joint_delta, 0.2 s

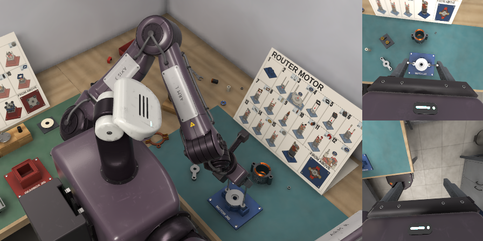R joints 4 141 -7 97 -81 51 96, 368 -492 338, 0 0 -100, 0 -100 0, 110. L joints 132 0 -110 121 -68 1 32, 402 -28 174, 49 3 -87, 5 -100 0, 75. Torso joints 736. Base. Camera -169 -537 1269, 38 53 -75, 81 -59 0

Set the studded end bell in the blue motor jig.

R499500500499500500500500 L494495495500502492504490 B500500500
